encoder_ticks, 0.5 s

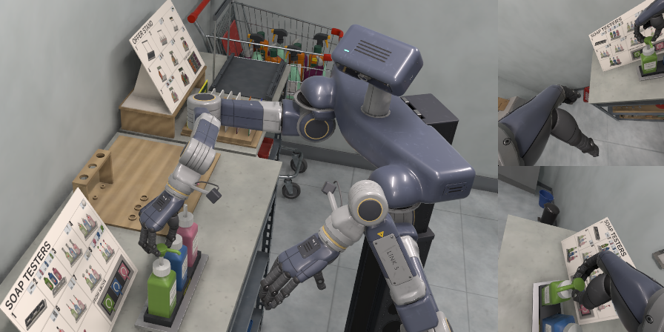R joints 17 88 -79 87 61 -74 47, 547 26 243, 0 0 -100, 92 40 0, 21, tips 14 26 124, 24 61 125, 7 63 125, -10 43 56, -22 42 51. L joints 80 81 -31 116 87 -115 26, 348 351 381, 0 0 -100, -100 0 0, 96, tips 15 12 123, 21 -106 124, 4 -106 125, -13 -107 122, -28 -104 102. Torso joints 636. Base. Camera 745 1159 1286, -27 -77 -57, -95 29 6
2245,3052,1147,3036,2741,1202,2582,21,14,26,124,24,61,125,7,63,125,-10,43,56,-22,42,51,2954,2974,1701,3368,3041,736,2343,96,15,12,123,21,-106,124,4,-106,125,-13,-107,122,-28,-104,102,636,0,0,2048

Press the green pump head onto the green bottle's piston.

2246,3042,1138,3037,2733,1209,2584,6,17,53,115,22,48,120,6,49,119,-11,42,56,-22,42,51,2953,2974,1700,3366,3040,736,2343,96,15,12,123,21,-106,124,4,-106,125,-13,-107,122,-28,-104,102,636,0,0,2048
